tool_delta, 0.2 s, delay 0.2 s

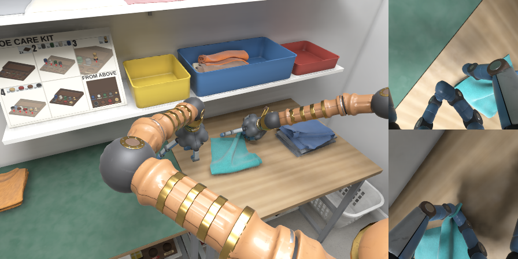R 279 880 1065, -28 72 63, 24 69 -69, 0, tips 0 -7 177, 139 0 161, 0 12 178, -138 0 161. L -10 763 783, -3 96 26, -31 -26 92, 48, tips 0 38 179, 140 0 161, -1 -30 179, 23 0 138. Base. Camera 920, 0 64 77, 100 -1 0

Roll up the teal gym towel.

R500502506499501500500t500511493i501500499m500485491r499500499 L500500500500500500500t500500500i500500500m500500500r500500500 B500500500
